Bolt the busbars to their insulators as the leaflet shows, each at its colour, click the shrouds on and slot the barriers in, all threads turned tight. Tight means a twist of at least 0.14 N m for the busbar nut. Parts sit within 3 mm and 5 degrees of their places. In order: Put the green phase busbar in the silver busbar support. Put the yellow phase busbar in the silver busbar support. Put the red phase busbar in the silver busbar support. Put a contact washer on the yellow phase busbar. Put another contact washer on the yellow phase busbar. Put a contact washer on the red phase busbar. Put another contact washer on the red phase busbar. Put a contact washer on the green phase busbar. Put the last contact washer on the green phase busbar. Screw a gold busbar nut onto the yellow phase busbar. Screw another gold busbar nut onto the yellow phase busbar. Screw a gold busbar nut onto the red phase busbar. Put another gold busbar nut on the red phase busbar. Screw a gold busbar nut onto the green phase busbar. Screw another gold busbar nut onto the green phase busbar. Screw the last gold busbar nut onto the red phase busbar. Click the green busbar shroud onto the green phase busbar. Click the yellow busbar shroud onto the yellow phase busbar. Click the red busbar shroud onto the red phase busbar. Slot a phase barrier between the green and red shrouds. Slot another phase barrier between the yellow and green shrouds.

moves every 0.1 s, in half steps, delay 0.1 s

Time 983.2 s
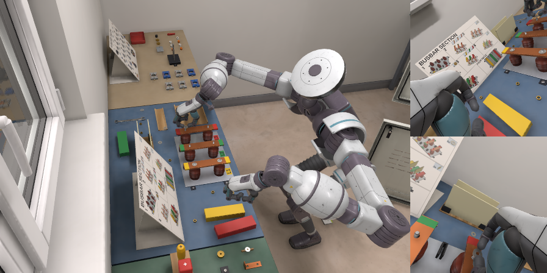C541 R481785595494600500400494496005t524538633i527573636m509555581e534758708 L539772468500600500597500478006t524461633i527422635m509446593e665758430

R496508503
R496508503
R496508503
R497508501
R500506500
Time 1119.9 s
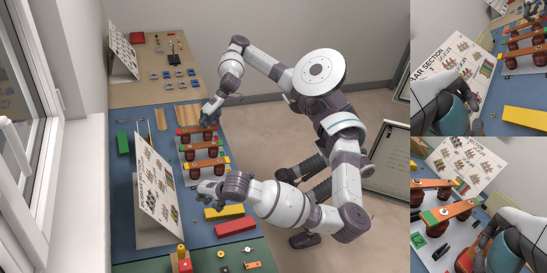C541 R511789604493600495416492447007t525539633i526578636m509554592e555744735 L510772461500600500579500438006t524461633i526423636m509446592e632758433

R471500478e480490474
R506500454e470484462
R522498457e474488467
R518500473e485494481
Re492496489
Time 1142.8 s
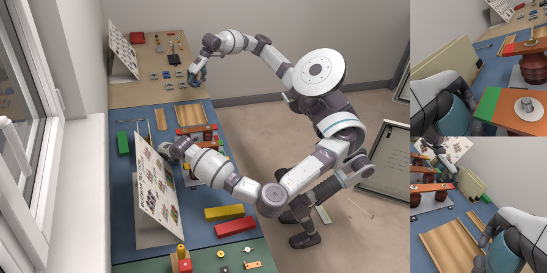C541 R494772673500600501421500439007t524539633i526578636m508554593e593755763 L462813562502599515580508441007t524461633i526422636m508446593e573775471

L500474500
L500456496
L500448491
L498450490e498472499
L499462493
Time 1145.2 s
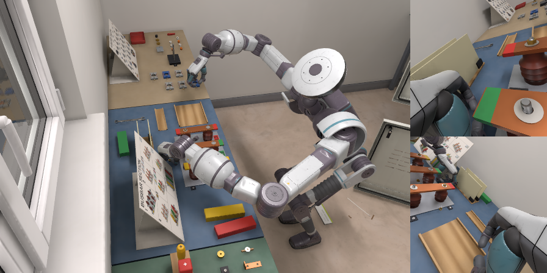C541 R494772673500600501421500439007t524539633i526578636m508554593e593755763 L462813562502599515581508441006t524461633i526423636m508446593e572775471

Lt500496500i500505500
Li500505500
Lt500497500i501505500
L500500500t500499498i500503498m500500499
Lt501496496i501505496m500500496
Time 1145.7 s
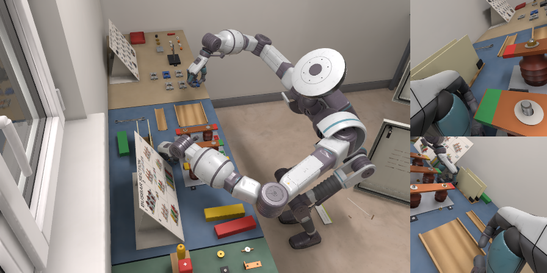C541 R494772673500600501421500439007t524539633i526578636m508554593e593755763 L462813562502599515581508441000t524457634i527429637m509446593e572775471

Lt501493495i501507495
L500496500m500500496
L500490500t501491496i502508496m500500496
L500482500m500500496
L500474500m500500496
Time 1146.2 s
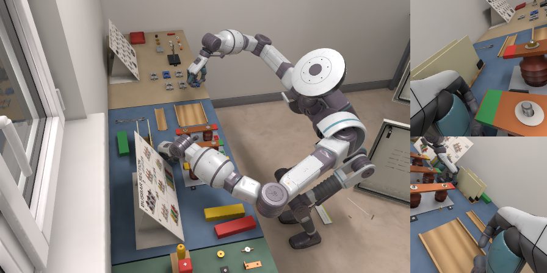C541 R494772673500600501421500439007t524539633i526578636m508554593e593755763 L462812562502599515581508441000t524457633i527430636m509446587e572775471

L500456500
L500436500t501492497m500500496e494468504
L500412500500498500500e494454504
L504400502500494500500m500500497e496446503
L519396503500482500500m500499498e505440494
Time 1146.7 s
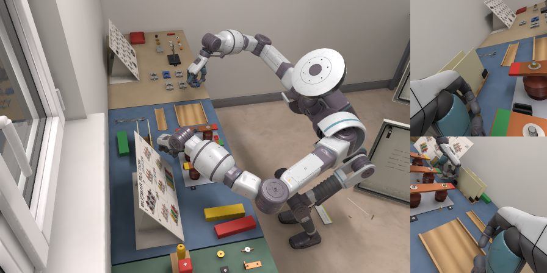C541 R494772673500600501421500439007t524539633i526578636m508554593e593755763 L462798562502599516581508442000t524457633i528430636m509446581e571768471

L537406503500468500500e523438478
L567436505500462500500e536446465
L588466507500462500500
L595498508500464500500
L586522508500466500500
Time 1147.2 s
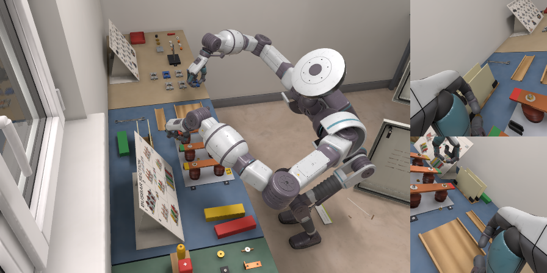C541 R494772673500600500421500439007t524539633i526578636m508554593e593755763 L476777563497599515594508466000t524457633i528430636m509445579e578754464

L553538507501474498500
L517540502501484498500e505508496
L500530500499492497500e500500500
L497512501
L499502502
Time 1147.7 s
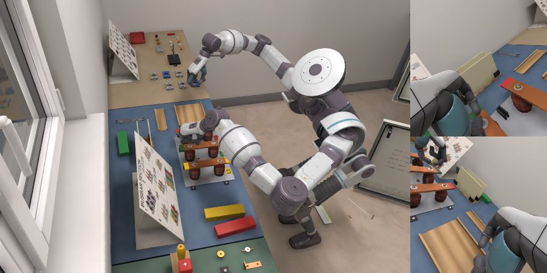C541 R494772673500600501421500439007t524539633i526578636m508554593e593755763 L487785564494599515599508486000t524457633i528430636m509445579e584754460

L500502500500500500500
hold
hold
L500504500
L500510500
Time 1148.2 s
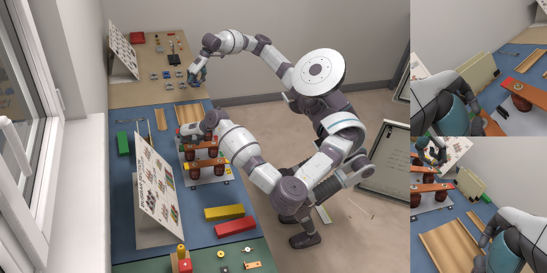C541 R494772673500600501421500439007t524539633i526578636m508554593e593755763 L487785565494599515599508487000t524457633i528430636m509445579e583754460

L500514500
L500514500
L500514500
L500514500
hold
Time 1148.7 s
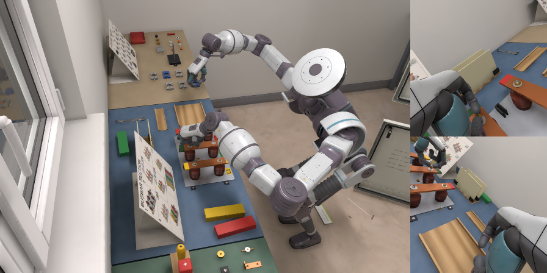C541 R494772673500600501421500439007t524539633i526578636m508554593e593755763 L487788565494599515599508487000t524457633i528430636m509445579e583756459

hold
Lt501494497i500506497m500500499
Lt500498499i500502499m500500499
Lt500501500i500499500m500500501
Lm500500501
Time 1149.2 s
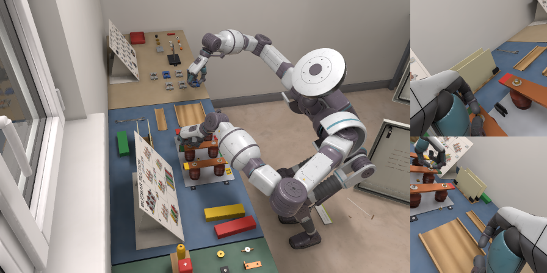C541 R494772673500600501421500439007t524539633i526578636m508554593e593755763 L487789565494599515599508487000t524457633i527430636m509445579e583756459

Lt500501500i500498500
Lt500502500
Lt500504500i500497500
Lt500505500i499494500m500501504
Lt500503500m500500507
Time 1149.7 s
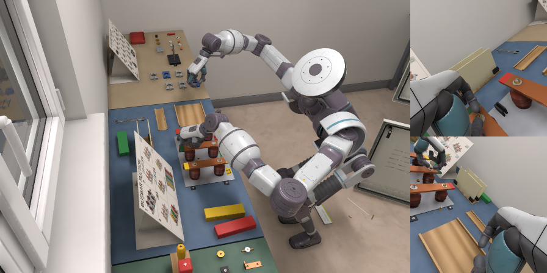C541 R494772673500600501421500439007t524539633i526578636m508554593e593755763 L487789565494599515599508487005t524461633i528426636m509445580e583757459

Lt500500501m500501509
L500502500t500499500m500500507
L498504495493500501500m500500505
L497506487486498502500m500500503
L498502486483498502500m500500502
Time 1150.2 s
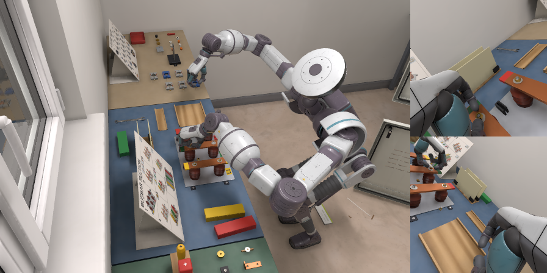C541 R494772673500600501421500439007t524539633i526578636m508554593e593755763 L487790563494599511599508486008t524462633i527422636m509446591e583756460

L501500485483498502500
L511498488488500501500m500500501
L520500497
L518500523e495488506
L507500547
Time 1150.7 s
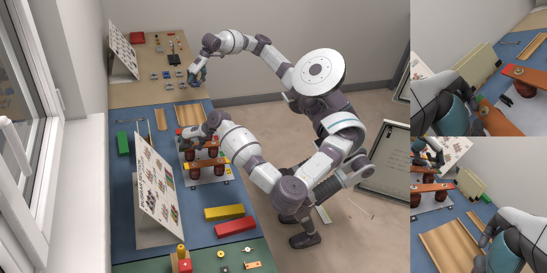C541 R494772673500600501421500439007t524539633i526578636m508554593e593755763 L490790561492600502599508486007t524462633i527422636m509446593e583754460

L485500546i500501499
L467502526i500504498
L468498484499500502500
L487498451
L515500449
